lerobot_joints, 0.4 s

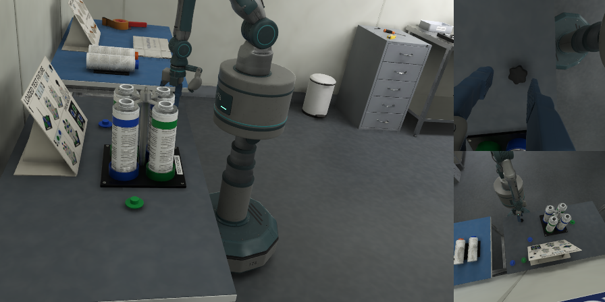R joints 5 38 139 -5 3 -48, 375 -32 853, 0 0 -100, -75 66 0, 64. Torso joints 254. Base. Camera 1080 1515 1584, -48 -74 -48, -87 47 15
{"j1.pos": 5.2, "j2.pos": 38.2, "j3.pos": 138.5, "j4.pos": -5.4, "j5.pos": 3.0, "j6.pos": -48.1, "grip.pos": 71, "t1.pos": 253.5, "forward.pos": 0.0, "left.pos": 0.0, "turn_left.pos": 0.0}

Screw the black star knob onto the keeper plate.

{"j1.pos": 5.6, "j2.pos": 41.5, "j3.pos": 137.4, "j4.pos": 0.2, "j5.pos": 1.5, "j6.pos": -56.6, "grip.pos": 71, "t1.pos": 253.7, "forward.pos": 0.0, "left.pos": -0.1, "turn_left.pos": 0.0}
